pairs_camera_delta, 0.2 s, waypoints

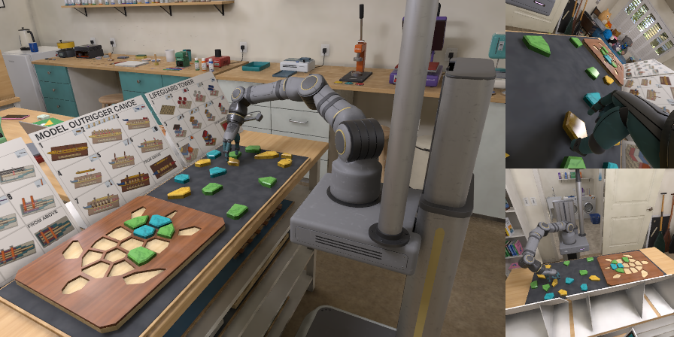R -74 -46 1355, 3 90 43, -50 39 -77, 33, tips 12 8 104, 12 70 106, 5 37 62. Base. Camera 589, -4 -90 -44

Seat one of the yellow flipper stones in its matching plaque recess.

position x=+1 y=+12 z=+6 rotation rx=+0.0 ry=-0.1 rz=-0.8 grip=-8 thumb thumb_x=+0 thumb_y=+6 thumb_z=+0 index index_x=+0 index_y=-4 index_z=+0 middle middle_x=+0 middle_y=+0 middle_z=-1 | base forward=+0 left=+0 turn_left=+0.0
